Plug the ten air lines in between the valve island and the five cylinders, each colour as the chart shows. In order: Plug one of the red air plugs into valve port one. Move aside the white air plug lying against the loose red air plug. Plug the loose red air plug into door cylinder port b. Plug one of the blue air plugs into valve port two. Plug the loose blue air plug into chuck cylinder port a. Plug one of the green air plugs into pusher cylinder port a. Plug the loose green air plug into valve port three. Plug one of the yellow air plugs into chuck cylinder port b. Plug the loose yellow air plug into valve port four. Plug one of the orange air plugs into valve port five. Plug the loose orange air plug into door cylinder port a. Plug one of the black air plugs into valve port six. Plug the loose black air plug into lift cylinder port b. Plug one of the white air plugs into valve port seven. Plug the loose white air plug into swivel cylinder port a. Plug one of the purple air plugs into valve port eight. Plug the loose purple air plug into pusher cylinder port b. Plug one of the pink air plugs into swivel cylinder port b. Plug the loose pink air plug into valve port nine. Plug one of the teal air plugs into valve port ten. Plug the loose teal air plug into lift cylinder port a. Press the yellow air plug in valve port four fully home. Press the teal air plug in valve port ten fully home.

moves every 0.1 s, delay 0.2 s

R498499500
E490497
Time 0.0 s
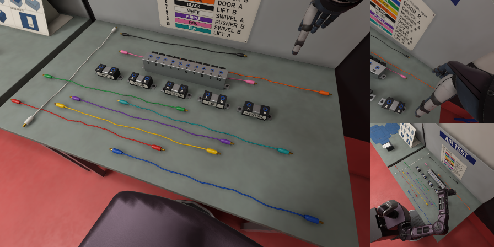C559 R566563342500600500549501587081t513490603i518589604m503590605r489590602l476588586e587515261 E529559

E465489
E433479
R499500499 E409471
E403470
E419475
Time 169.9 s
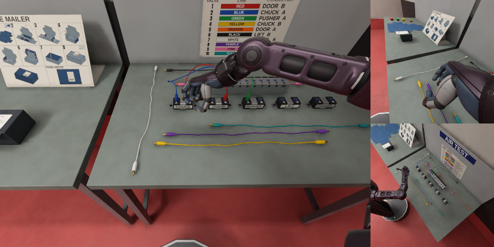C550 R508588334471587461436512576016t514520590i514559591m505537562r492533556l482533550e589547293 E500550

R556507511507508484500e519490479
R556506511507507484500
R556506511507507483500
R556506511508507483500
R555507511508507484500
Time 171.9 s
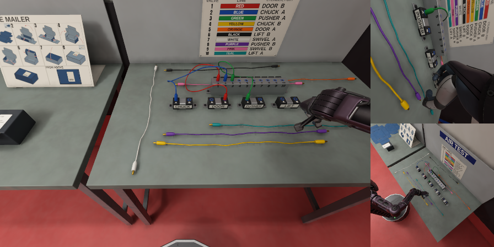C550 R609618343561579498497505600016t514520590i514559591m505537562r492533556l482533550e610555265 E500550

R507520487503503493500e500508499
R503510493501501496500e500504500
R501503497
hold
hold
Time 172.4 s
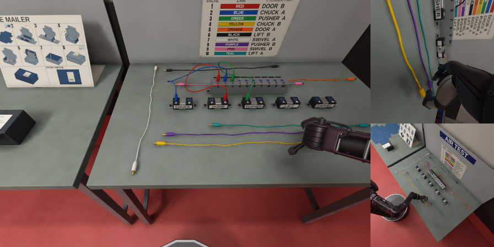C550 R613627338569572499502500600016t514520590i514559591m505537562r492533556l482533550e610558265 E500550

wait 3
R504504500
R509508500
R514513499500501500500
R516515499
R513514499
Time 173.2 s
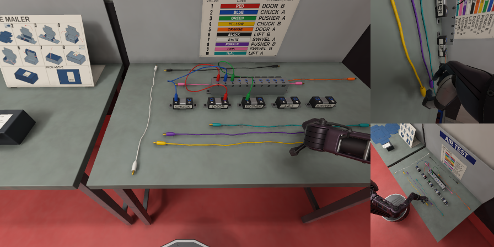C550 R617630338569572498502500600016t514520590i514559591m505537562r492533556l482533550e610559264 E500550

R508511500
R503507499
R501504500
R500502500
hold
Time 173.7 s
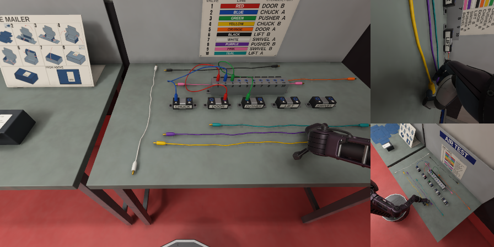C550 R621635338569572498503500600016t514520590i514559591m505537562r492533556l482533550e610561265 E500550

hold
Rt501505500i501495500
hold
hold
Ri501495500
hold
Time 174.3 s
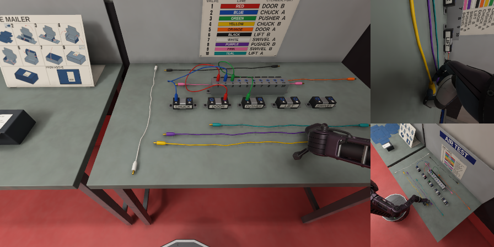C550 R621635338569572498503500600010t514524590i515555591m505537562r492533556l482533550e610561265 E500550

Rt500502500i500496500
Rt500502500i500496500
Rt500503500i500496500
Rt500501500i500496500
Rt501504498i501495498r500500499
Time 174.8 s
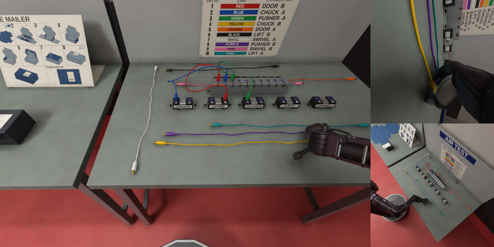C550 R621635338569572498503500600005t514526590i515551591m505537562r492533556l482533550e610561265 E500550

Rt502511494i502490494m500500497r500500497l500500498
Rt502516491i503485490
hold
Rt502516491i503484490m500500497r500500498l501500498
Rr500500498
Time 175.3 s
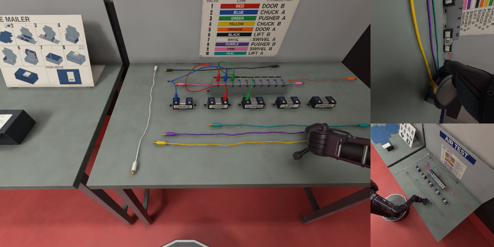C550 R621635338569572498503500600003t515528590i516550591m505537559r492533553l482533548e610561265 E500550

Rm500500497r500500498l501500498
hold
Rm500500498r500500498l500500498
R499499498
R499494498m500500498r500501498
R495480501500500503500
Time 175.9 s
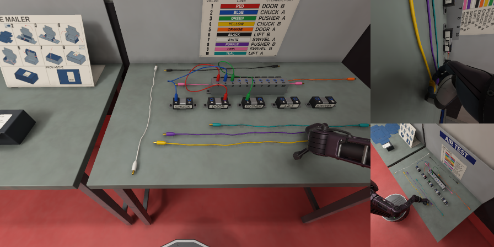C550 R621635338569572498503500600003t515528590i516550591m505537555r492533550l483533545e610561265 E500550

R488462504500500510500t502512494i502487493m500501498r500501498l500501499
R482449506500500515500t501506497i501492496
R478443507500500519500t501507496i502491495r500501499
R477442508500500520500t501509495i502490494l500501499
R477442508500500520500t501511495i502488493r499501499e502484491
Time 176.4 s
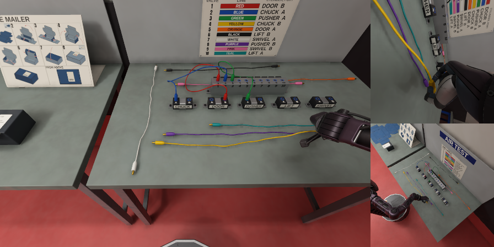C550 R615618340555583498503500600004t515528590i516549591m505538552r492534548l482534543e612555258 E500550

R474444509500499520500t501513494i502487492e500483497
R471447511501500521500t501515493i503486491r499501499
R464455513500500520500t502516492i503485490r500501500
R455465516500500520500t502514493i502486491
R448479518500499518500t502509496i502490494r500501500
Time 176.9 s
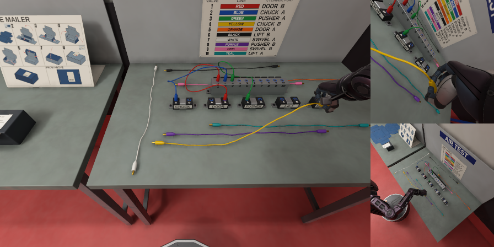C550 R601592345523597499502500600003t514528590i516549591m505538552r491536547l482535543e612548258 E500550

R445490519500500516500t501506498i501493496
R443497520500500514500t502508497i501491495e486490527
R442499520500500514500t502510496i500489494
R442499519501500514500t502512494i501488492
R443500519500500514500t502514493i499487491
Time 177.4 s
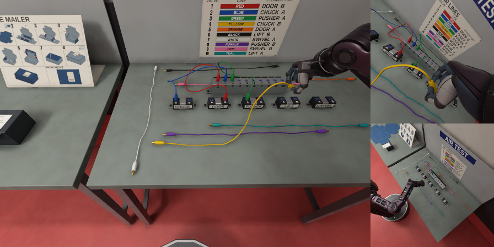C550 R573587354496600499501501600003t515528590i519549591m505538552r491536547l482535543e606543271 E500550

R443500519501499514500t503515492i496487491
R443500519501500514500t505515492i499485489
R442500519501500513500e476501528
R443500519500500513500e474502528
R442500519500499514500e473503526
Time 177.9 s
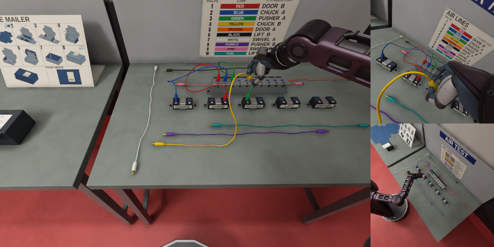C550 R544587364473596499501501600003t515528590i515549592m505538552r491536547l482535543e595543286 E500550

R443500518501500514500
R443502518501500515500
R446507518501500515500
R452517516501500517500
R462530513501500518500
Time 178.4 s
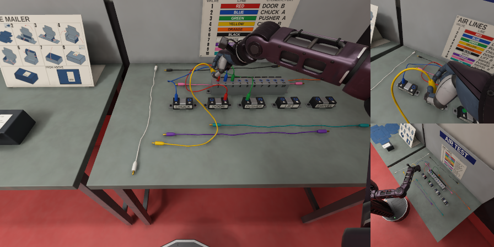C550 R516588374451587499500501600003t516528590i515548591m505538552r491536547l482535543e581547299 E500550

R475540508501500519500e489537507
R486545505501500518500e494541501
R493548502501500518500e495547498
R495549502501500517500
R497541508501500513500
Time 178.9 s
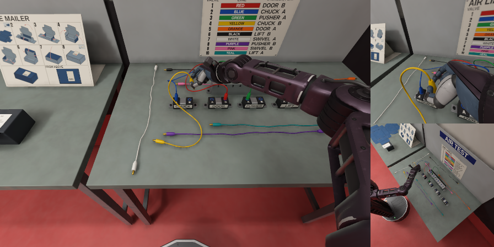C550 R503606378427568499499501600003t516528590i515548591m505538552r491536547l482535543e575566302 E500550

R498527517501501508500
R499513520501501504500
R498505516
R499502509
Rt500511495i503489493
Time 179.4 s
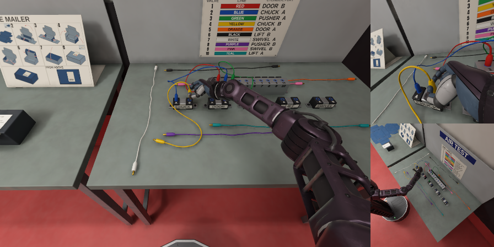C550 R502618385418557499499500600003t516528590i515548591m505538552r491536547l482535543e564583301 E500550

Rt499506498i502493496
hold
hold
Rt500507497
hold
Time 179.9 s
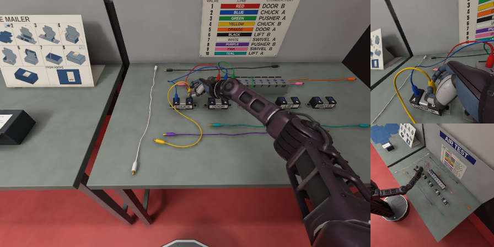C550 R502618386418557500500500600004t515527590i517549591m505538552r491536547l482535543e563583302 E500550

hold
hold
hold
hold
hold
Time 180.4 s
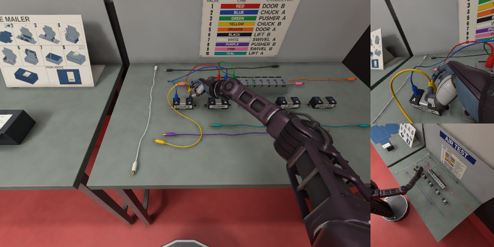C550 R502618386418558500500500600003t514528590i517549591m505538552r491536547l482535543e563583302 E500550

hold
R499501498498500501500
R499502497496500502500
R499504497496500502500
R499505497
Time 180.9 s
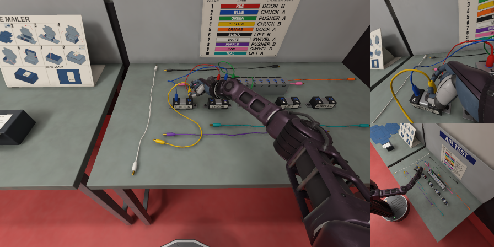C550 R502619386417556498500502600003t514528590i517549591m505538552r491536547l482535543e563583302 E500550

R499506498499500500500
R499506499
R499506499
R499505499
R499503499
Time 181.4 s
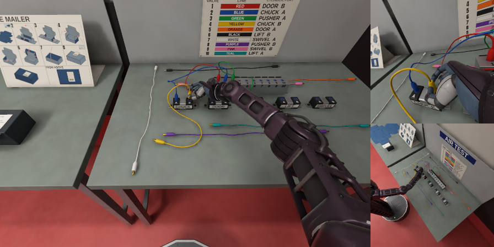C550 R502622386417556497500505600003t515528590i517549591m505538552r491536547l482535543e561585302 E500550

Rt502509496i500491494
Rt502511495i501490493
Rt502512495i502488493
Rt502514494i501487492
Rt501515493i499486491
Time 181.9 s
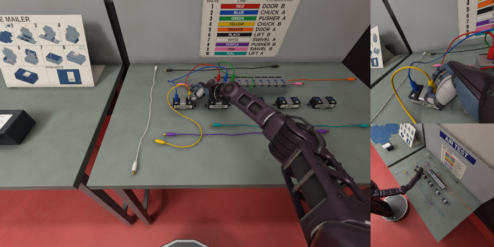C550 R502623386417556497499505600003t516528590i519548591m505538552r491536547l482535543e561585302 E500550

Rt502516492
Ri503484490
Ri503484489
hold
hold
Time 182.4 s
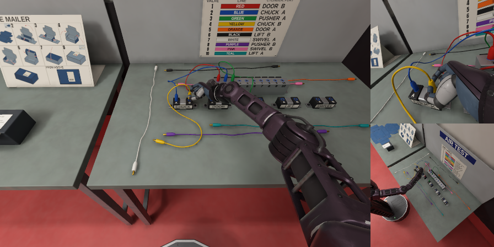C550 R502622386417556497500504600003t516528590i516549591m505538552r491536547l482535543e561585302 E500550

R500501498502500500500t502519489i504481486
R501502496506500500500t503520488i505480485
R501505495509500500500
R501508496508500499500
R501511498506500499500
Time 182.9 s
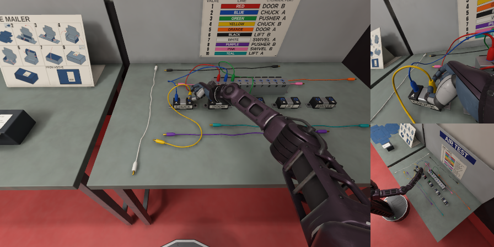C550 R503622385417555501500497600003t515528590i515549591m505538552r491536547l482535543e562587300 E500550

R501513498
R501514498502500500500
R501514498
R502513498500500499500
hold
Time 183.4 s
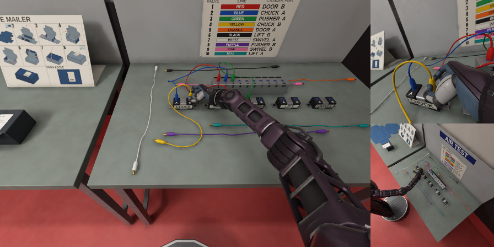C550 R503625386417555505500490599000t520531588i515550591m505538552r491536547l482535543e561591299 E500550

R502511498499500499500
hold
hold
R502507498497500499500
R501503498495500499500
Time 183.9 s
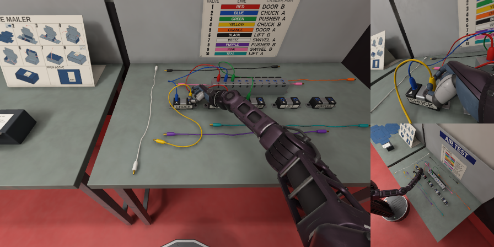C550 R503625386417555506499489599000t520531588i515550591m505538552r491536547l482535543e561592299 E500550

R501499498494500500500
R501495498494500500500
R501495498495500500500
hold
R501497498
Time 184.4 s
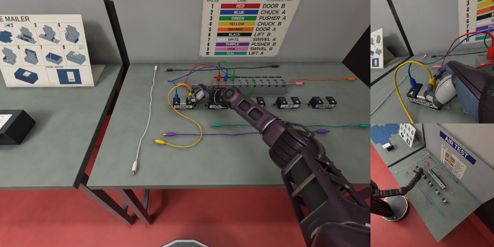C550 R502624385417556501499496600000t518531589i515550592m505538552r491536547l482535543e562589299 E500550

hold
hold
Rt500510495i502488493
Rt501500500i500499500
Rt500498500i500502500
Rt500496499i500503499
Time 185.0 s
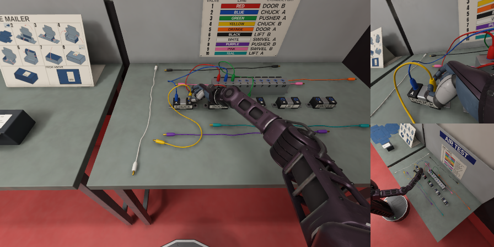C550 R503624385417556501499498600001t517531589i515550593m505538552r491536547l482535543e562588300 E500550

Rt499492501i499507499m500499502r500500501l500500501
Rt497491502i499507499m500500505r500498505l500499504
Rt498495501i500504499m500500505r500499503
Rt498499500i500500499m500500505r500498505l500499502
R498499499500500499500m500499504r500500503l501499503
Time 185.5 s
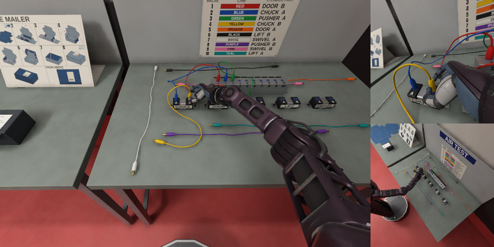C550 R503623385417556501499498600015t516521591i514559592m505538556r492535550l482534545e562588300 E500550

R499498500499500497500i500499500m500499504
R499496501498500494500r500500502l501499502
R499494502497500491500r500499502l500500502e501479509
R499494502496500491500m500500501r500500501e499479509
R500495502497500493500r500500501e498484507
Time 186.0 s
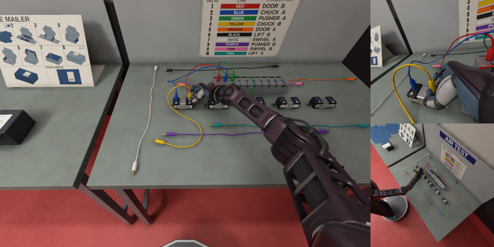C550 R503623385419559500499499600014t514521590i514558591m505537562r492535554l482533549e562586301 E500550

R499497501498500495500
R499499500
R499499499
hold
hold
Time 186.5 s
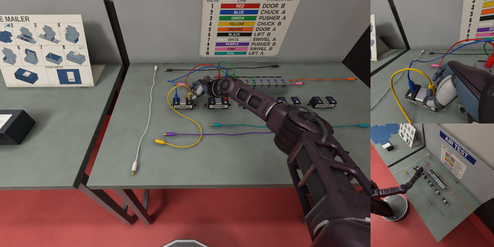C550 R503622386426567497499504600013t514521590i514558591m505537562r492534555l482533550e562579304 E500550

hold
R500500499
Rt500505500i500495500
hold
Ri500495500
Rt500497500i501495500
R500499499i501495500
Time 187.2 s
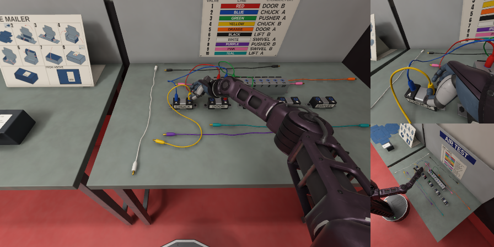C550 R503622386426567497499504600008t514525590i515554592m505537562r492534555l482533550e562579304 E500550

Ri501495500
Rt500499500i500495500
Ri500495500
Ri500497500
Rt500506498i501496497m500500499r500500499l500500499
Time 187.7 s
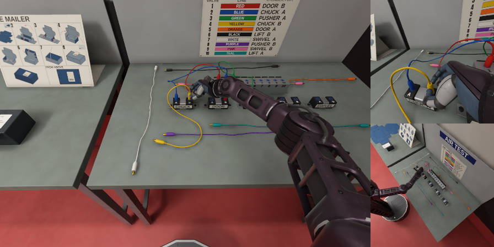C550 R503622386426567497499504600007t514522590i515547592m505537562r492534555l482533550e562579304 E500550

Rt501513495i502490492m500500497r500500498l500500498
Rt502516493i503487490l501500498
Ri503485489m500500497r500500498l501501498
R498500499t501517491i503482487m500500497r500500498l501501498
Rr500500498
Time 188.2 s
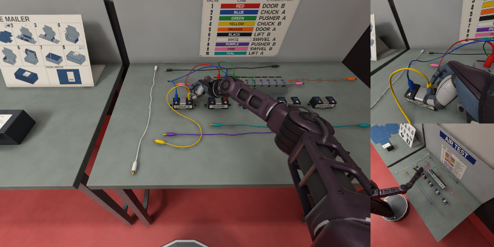C550 R503622386426567497499504600004t515525591i516546592m505537560r492534554l482533548e562579304 E500550

R498500499t501518490m500500497r500500498l500500498
Rt502520488i505480485r500500498l500500498
Rt502522486i505479482m500500498r500500498
Rt502523485i505478481m500500498r500500498l500500498
Rr500501498
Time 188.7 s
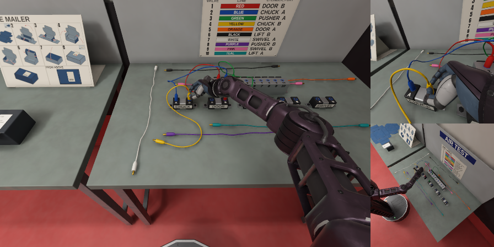C550 R503621386426567497499504600004t515525592i515546593m506537555r492534550l482534545e562579304 E500550

R498502499m500501498r500501498l500501499
R498504499501500500500
R498507498
R498510498501500500500
R498512499502500500500r500501499l500501499
R498513499502500499500
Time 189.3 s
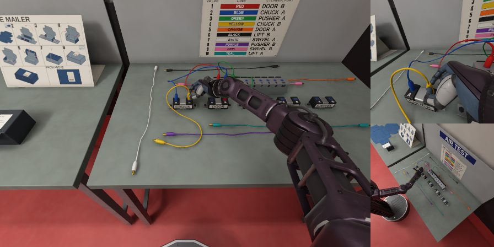C550 R503622387426567498499502600004t515525592i516546593m506538553r492535548l482535543e562579304 E500550

R498512499502500499500
R497511499
hold
R496510499499499499500
hold
